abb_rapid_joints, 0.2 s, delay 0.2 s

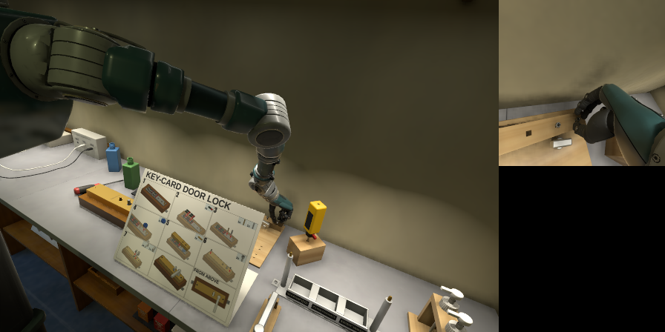R joints 67 60 -124 68 -144 38 -62, 489 -538 51, 0 -1 -100, 53 -85 1, 12, tips 15 33 124, 24 60 125, 6 60 125, -10 40 66, -21 39 59. Torso joints 905. Base. Camera -308 -490 637, 90 10 -42, 17 -98 11
MoveAbsJ [67.3,59.8,-123.9,67.9,-143.6,37.7,-62.1], vmax, fine, tool0;
g_MoveTo 11.7;
Set_thumb [14.9,33.4,124.2];
Set_index [23.7,60.0,125.2];
Set_middle [5.9,60.1,125.0];
Set_ring [-9.9,39.9,65.6];
Set_little [-21.4,39.3,59.4];
Set_torso [904.8];
Set_base [0.0,0.0,0.0];

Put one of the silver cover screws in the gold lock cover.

MoveAbsJ [66.4,59.0,-123.7,66.6,-143.7,37.1,-61.6], vmax, fine, tool0;
g_MoveTo 11.5;
Set_thumb [14.9,33.6,124.3];
Set_index [23.8,60.2,125.3];
Set_middle [5.9,60.3,125.1];
Set_little [-21.1,39.1,59.5];
